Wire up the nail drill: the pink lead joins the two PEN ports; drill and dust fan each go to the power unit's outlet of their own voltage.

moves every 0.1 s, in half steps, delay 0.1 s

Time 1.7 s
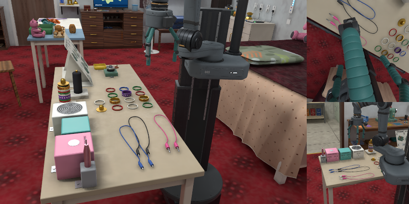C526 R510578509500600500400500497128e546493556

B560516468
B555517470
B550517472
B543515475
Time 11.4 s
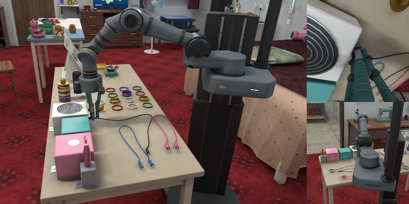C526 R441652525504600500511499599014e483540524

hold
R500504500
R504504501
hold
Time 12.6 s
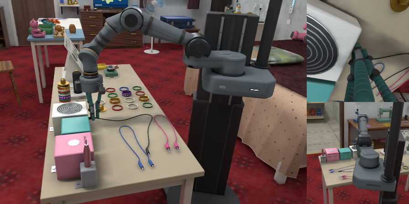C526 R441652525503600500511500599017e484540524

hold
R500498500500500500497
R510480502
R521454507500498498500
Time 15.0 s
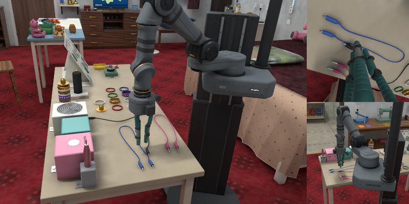C526 R498649476501600501400501497024e509518482

R522518503500500502500
R540536506
R533544506500500502500
R512542503e486538490
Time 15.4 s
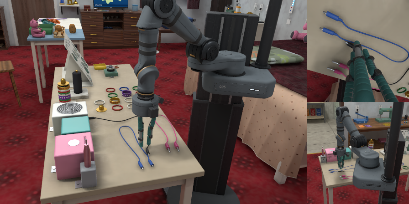C526 R502653476500600500400500497024e508521480

R501532502e489532495
R500522502
hold
R502506499500500500476
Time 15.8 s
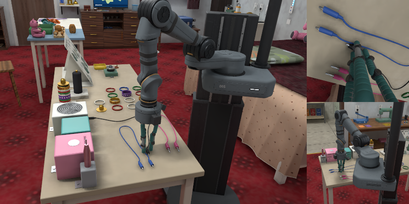C526 R504660477500600500400500497024e506527477

R502506500
hold
hold
hold
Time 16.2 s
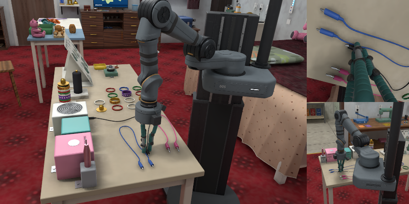C526 R503660476499600499400499497016e506527477

hold
hold
hold
R503474505501508496500
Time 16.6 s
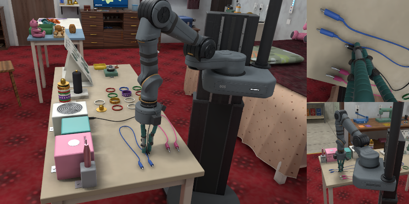C526 R503660476499600499400498497014e506527477

R501444506501520496500
R482434508502540499500
R467444510500560500500
R450466512500570500500
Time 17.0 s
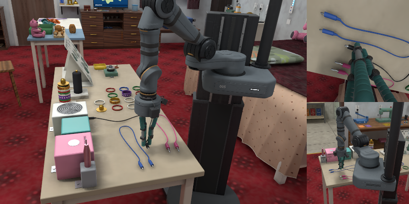C526 R502651477500600500401500513014e509519482

R442488517500570498500
R440500516500570498500
R442502517500570502500
R443502515500568502500
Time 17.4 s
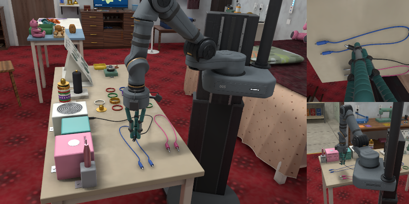C526 R491646480501600500421501561014e506517489

R443504515500568502500
R441504514500570500500
R439506514500570500500
R430510508500570502500
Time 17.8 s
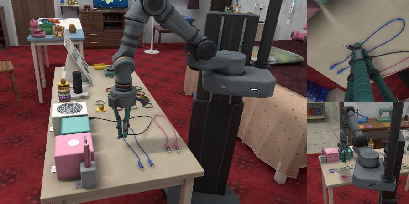C526 R478647484501600500462501593014e501520493

R426516500500564502500
R434518494500542502500
R447516489500518502500
R471508493
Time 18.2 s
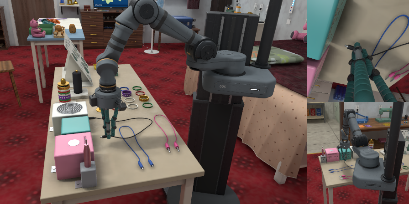C526 R465650485501600500504500600014e495528495

hold
R500500500500500502500
hold
hold
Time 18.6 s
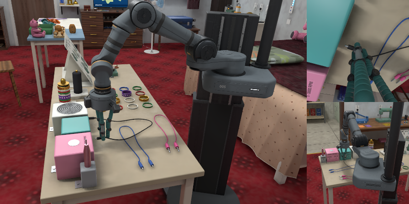C526 R460651484500600499508501600014e493531495

R499500498
R497500497500502500500
R493500496500504500500
R491500496500504500500
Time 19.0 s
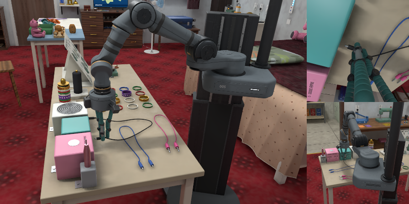C526 R459652483500600499510501600014e493531494

R491500496500504500500
R493500496
R492500498
R490498498
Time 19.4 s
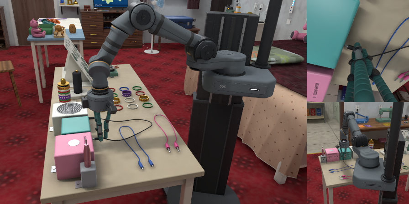C526 R457652482500600500512500599014e493532494

R490498498
R488500497
R487500495
R485500494
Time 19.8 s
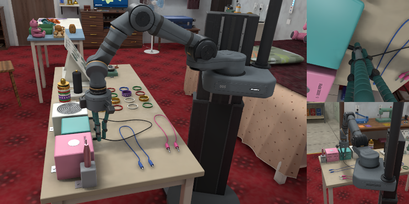C526 R456651482501600500512500599014e492534494

R481500493
R479500493
R477502492
R473502491
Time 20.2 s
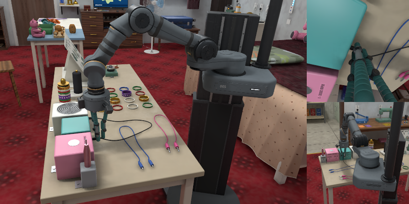C526 R455651482502600500512500599014e491535494

R471502491
R471500491
R467500490
R462502489
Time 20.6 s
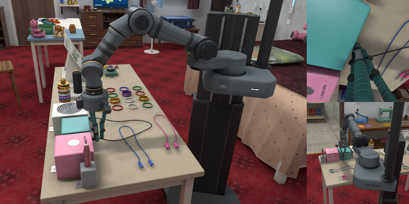C526 R454651482503600501512499599014e491537494

R496504499500500500500
hold
hold
hold
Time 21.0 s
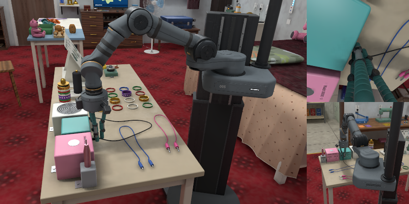C526 R454651482504600501513499599014e491536494

hold
hold
R500502500
R504502501
hold
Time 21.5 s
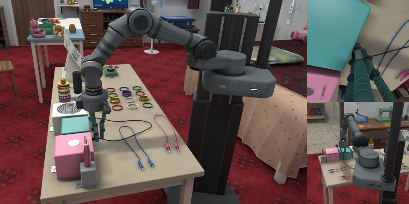C526 R454652482503600501512499599014e491537494

hold
R504502501500500498512
hold
hold
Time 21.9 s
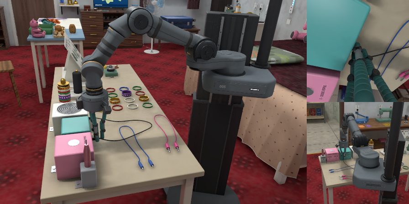C526 R454652482503600501512499599017e491536494

hold
R502496500
R512472503
R523446506500496502500
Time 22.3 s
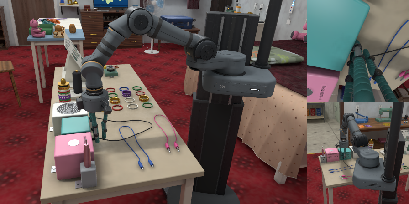C526 R454652482504600501512499599026e491536494

R541442508499472504500
R556454508499448504497
R558476490500436502500
R552496472500432500500
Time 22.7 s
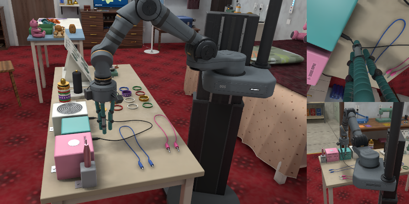C526 R463641483501600500493500600026e499523495

R546508462500432498500
R541512461500432498500
R534512461500434498500
R533514459500434500500
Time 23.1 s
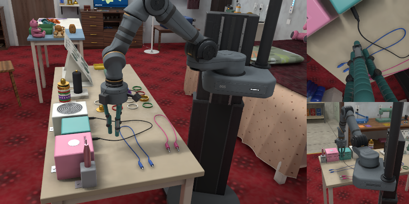C526 R473641476500600500444500583023e503519490

R533514459500434500500
R533514459500434498500
R533514459499434498500
R533514457498432500500
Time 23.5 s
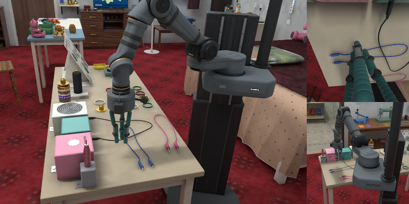C526 R480644467500600501411500546023e506521483

R536516453500432500500
R539516450500436500500
R536516453498446500500
R530512462498458500500
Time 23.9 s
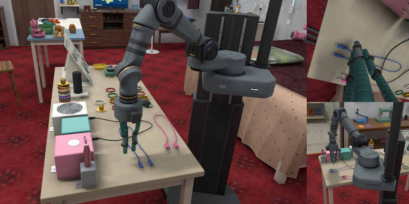C526 R488648457501600501400501497023e510523475

R518506478500478500500
R506502491500492500500
hold
hold
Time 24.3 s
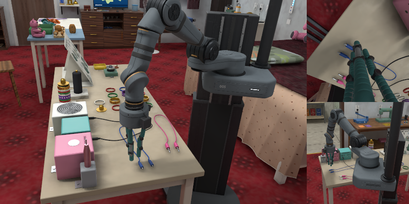C526 R492649451500600501403501476023e512524470

R519518513498502500500
R537534524498504501500
R531542518
R511540507
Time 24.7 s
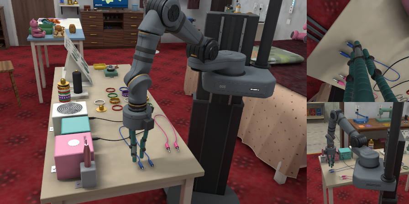C526 R496653454500600500403500477023e512525470

R500534500
R498522500
R500510500
hold
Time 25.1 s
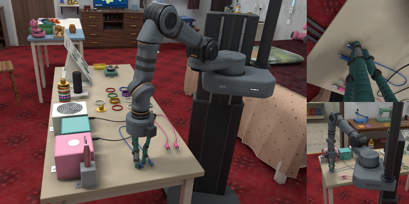C526 R497660454500600499402500478023e510530467

hold
R500502500500500498477
hold
R502502500500500500500
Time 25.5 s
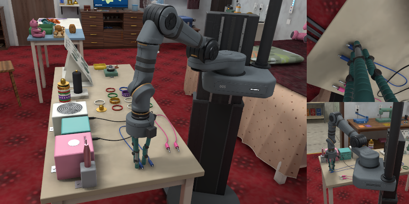C526 R497660454500600500402500478023e510531467

hold
R500500498
hold
hold
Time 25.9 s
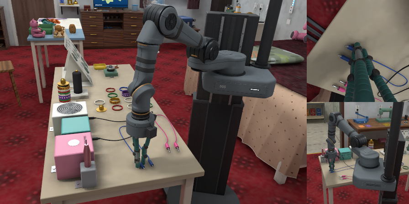C526 R497661454500600500402500478015e510531467

hold
R500468502500506500500
R497438505500516500500
R483432527500536500500
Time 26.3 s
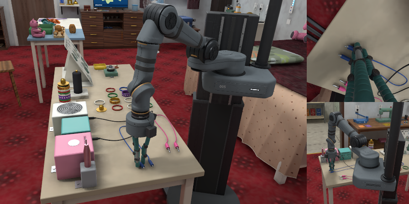C526 R497658454500600499402500480014e511529468

R467444550500556498500
R456470563500568498500
R455494567500570498500
R458504564500570500500
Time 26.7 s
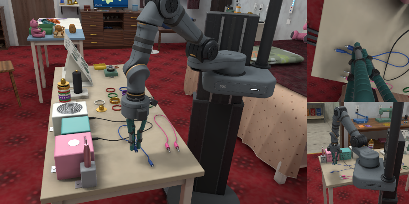C526 R491646463500600499401500517014e510519478

R458502562502568500500
R458502562502568500500
R459504560500568500500
R460504560500566500500
